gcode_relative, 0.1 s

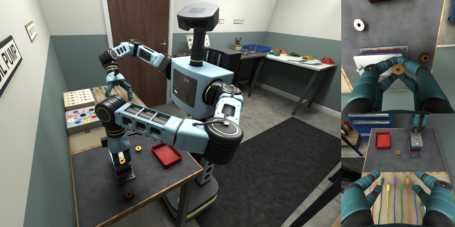R 412 -116 175, -1 66 -75, 100 1 0, 71, tips 19 -44 130, 19 43 131, -19 43 131, -19 -44 131. L 507 176 85, 0 0 -100, 7 100 0, 0, tips 19 4 131, 19 -7 131, -19 -5 131, -19 6 131. Base. Camera 570 584 546, -45 -71 -54, -86 51 5

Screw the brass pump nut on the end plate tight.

T1 G91 G1 X0.0 Y0.0 Z0.0 A0.0 B0.0 C0.0 S70.4
T2 G91 G1 X0.0 Y0.0 Z0.0 A0.4 B0.0 C-12.6 S0.0
